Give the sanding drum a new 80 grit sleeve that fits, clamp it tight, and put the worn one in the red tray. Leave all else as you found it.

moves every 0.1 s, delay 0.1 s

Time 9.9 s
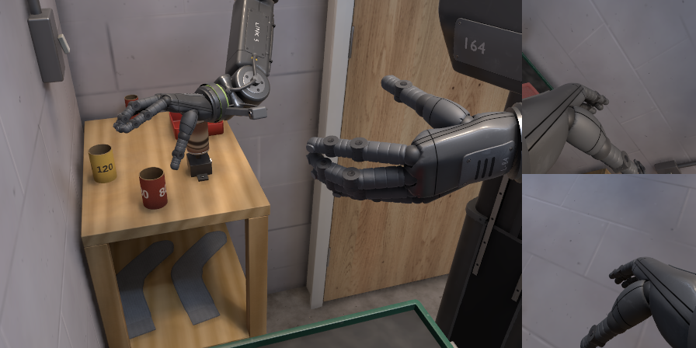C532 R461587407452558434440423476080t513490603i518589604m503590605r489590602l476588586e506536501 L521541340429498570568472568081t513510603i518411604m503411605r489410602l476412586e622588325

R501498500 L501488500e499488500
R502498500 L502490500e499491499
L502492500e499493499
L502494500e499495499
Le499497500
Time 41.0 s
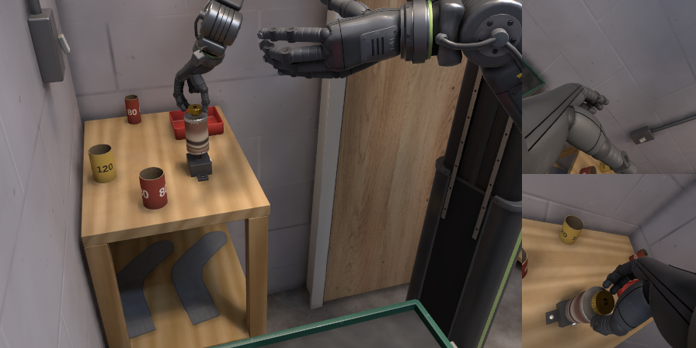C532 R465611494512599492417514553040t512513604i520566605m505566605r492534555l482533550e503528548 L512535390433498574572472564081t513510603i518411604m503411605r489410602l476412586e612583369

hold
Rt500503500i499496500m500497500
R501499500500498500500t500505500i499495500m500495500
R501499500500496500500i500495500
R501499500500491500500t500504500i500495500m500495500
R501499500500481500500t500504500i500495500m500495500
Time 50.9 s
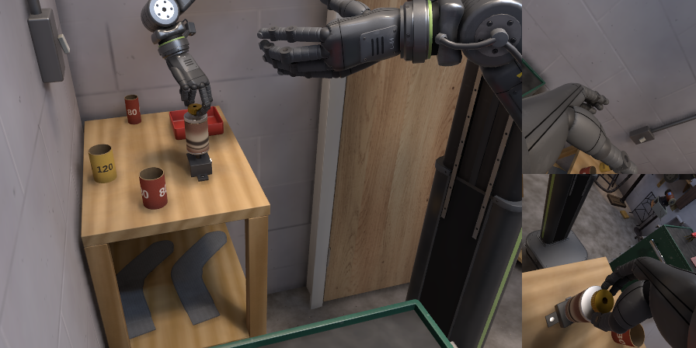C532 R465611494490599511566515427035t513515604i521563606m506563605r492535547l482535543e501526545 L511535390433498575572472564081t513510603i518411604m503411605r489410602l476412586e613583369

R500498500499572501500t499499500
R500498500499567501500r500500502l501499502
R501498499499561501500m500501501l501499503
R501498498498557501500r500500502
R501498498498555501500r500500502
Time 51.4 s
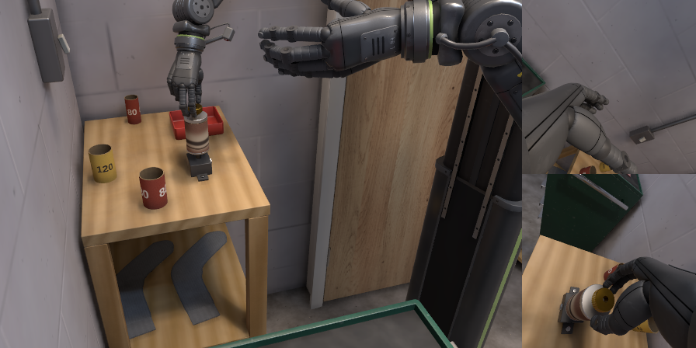C532 R465611495505599515463516408041t512513604i520566605m506566605r492534553l482533548e512524557 L512535390433498575572472564081t513510603i518411604m503411605r489410602l476412586e613583369

R501499499498555501500l500500501
R501499500499558501500r500500501l500500501
R500499500500565501500e489503491
R499498501500570501500
R499497500500573502500
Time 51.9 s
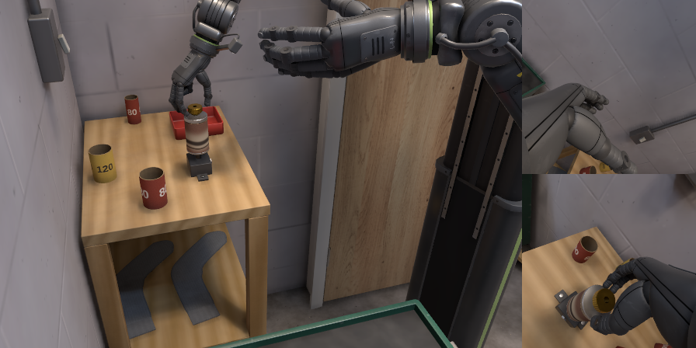C532 R466611494514599506410516460041t512513604i520566605m506566606r492534555l482533550e512524558 L512535390433498575572472564081t513510603i518411604m503411605r489410602l476412586e612583369

R500498501500567502500
R501499501501557501500e478505475
R502499501501540500500
R502499501501522500500
hold
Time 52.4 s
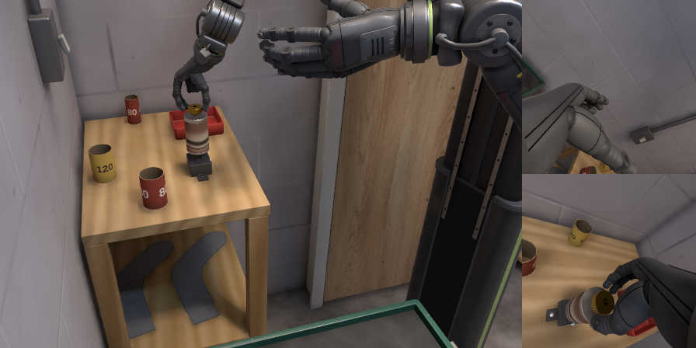C532 R465611494512599493413514547041t512513604i520566605m506566606r492534555l482533550e504526549 L512535390433498574572472564081t513510603i518411604m503411605r489410602l476412586e612583369

hold
hold
hold
R501500499500499500500t500503500i500497500m500496500
R501500499500498500500t500505500i500495500m500494500
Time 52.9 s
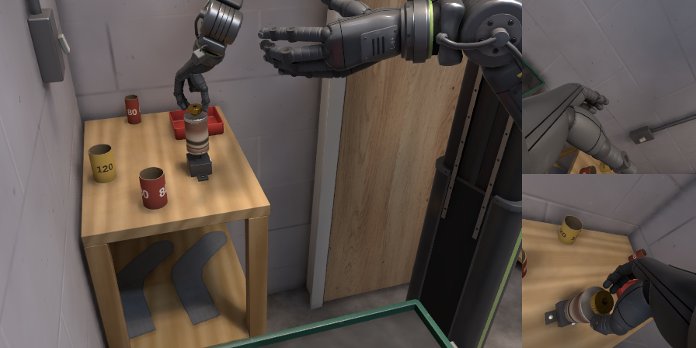C532 R465611494512599492417514553041t512513604i520566605m506566606r492534555l482533550e503527548 L512535390433498575572472564081t513510603i518411604m503411605r489410602l476412586e612583369

R501500499501495500500i500495500m500494500
R501499500501491500500t500504500i500494500m500494500
R501499500500481500500t500504500i500495500
R501499500500470500500t500504500m500499500
R502499499500456500500t500504499i500498499m500497499
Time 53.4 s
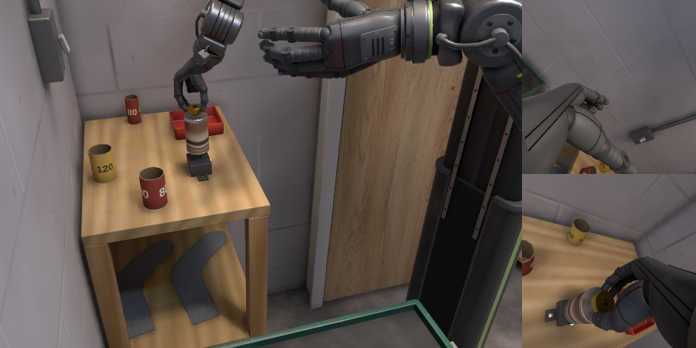C532 R465611494513599495410514540028t513518605i520559606m506559606r492534555l482533550e504527549 L512535390433498575572472564081t513510603i518411604m503411605r489410602l476412586e612583369

R502499499500446500500t501511498i500495499m500494498r500500498l500501499
R502499499500440500500t501516496i499491498m499491497l501500498
R502499499499438500500t500516496i499491498r500500497l501500498
R502499499499439500500t500517495i499489497m500489496l501500498
R502499499499441500500r500500498l500500498
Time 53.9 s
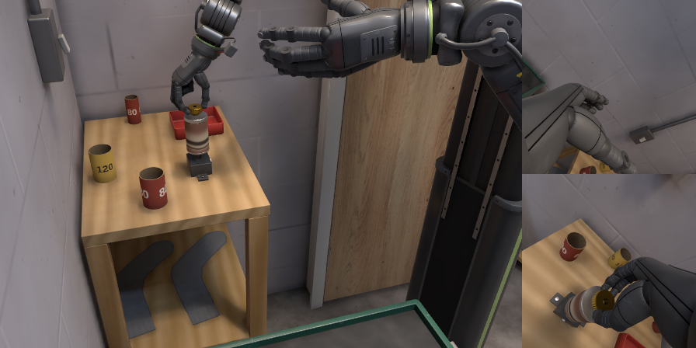C532 R465611494514599507409515461025t514520604i520558605m504558605r492534552l483533548e511525557 L512535390433498575572472564081t513510603i518411604m503411605r489410602l476412586e612583369

R502498499499443500500r500500498l500500498
R502498499499445500500r500500498l500500498
R502498499499444500500e489499491
R502499499499441500500r500500498l500500498
R503498499499439500500
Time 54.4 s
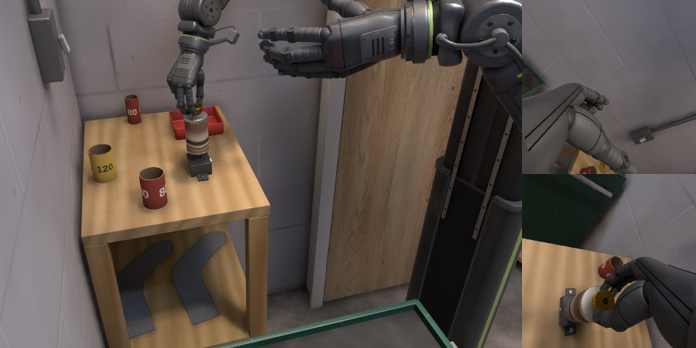C532 R465611494504599515469515406025t514520604i521558605m505558605r492534550l482533545e511524557 L512535390433498574572472564081t513510603i518411604m503411605r489410602l476412586e612583369

R503498499499437499500
R503498500499437499500r499501499l500501499e475504472
R503499500500437499500
R503498500500437499500
R503498500501437499500
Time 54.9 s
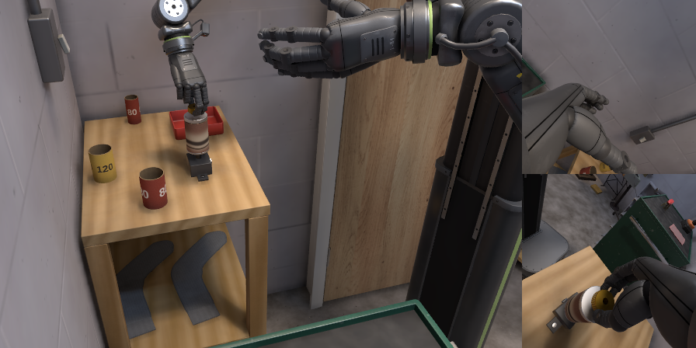C532 R465611494491599511557514419025t514520604i521558605m506558605r491534548l482534543e503525548 L512536390433498574572472564081t513510603i518411604m503411605r489410602l476412586e612583369

R503498501501441499500t499517496r500501499l500501500
R502498501501448499500e484501473
R502498500501461499500
R501498500501478500500
Rt500515496i498491498m500491497r500501500
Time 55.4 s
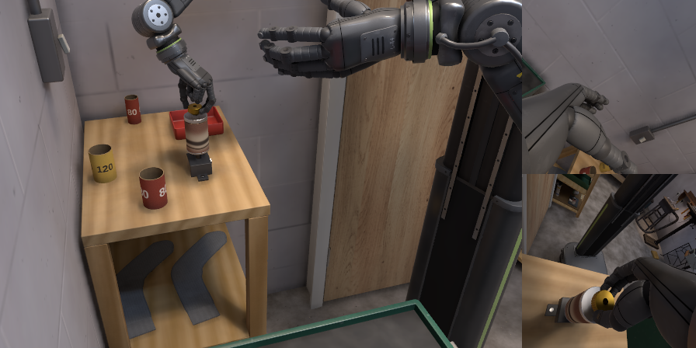C532 R466611494486599502598514483025t513520605i521557605m506557605r491535547l482535543e495526536 L512535390433498574572472564081t513510603i518411604m503411605r489410602l476412586e612583369

Rt500514496i498492498m500492497
Rt500513497m500493498
R501499500500500500500t500512497i498493498
Rt500513497i498492498m500492498
Rt500512497
Rt500510498i499494499m500494498
R501499499500502500500t500503499i500498499m500498499
R501499499500505500500t500499500i500501500m500501500
R501499499500515500500t500499500i500501500m500501500
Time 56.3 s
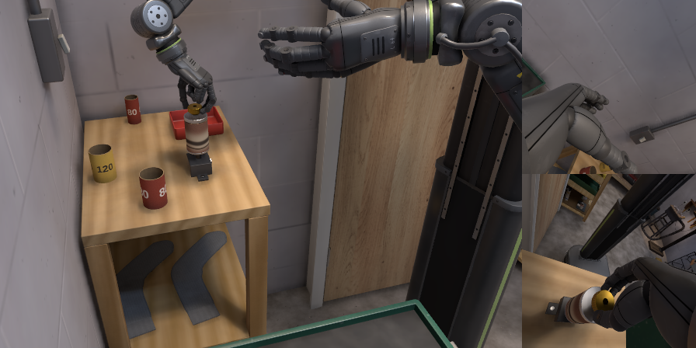C532 R466611494486599502598514485026t513520605i520558606m506558606r492536547l482535543e495526536 L512535390433498575572472564081t513510603i518411604m503411605r489410602l476412586e612583369

R501499499500526500500t500498500i500502500m500502500
R501499499500542500500t500498500i500502500m500502500
R501499500499554499500t500495500i500505500m500506500r500499501l500500501
R501499500498562498500t500495500i500505500r500499504l500499503e518496528
R501499500496565498500r500499503
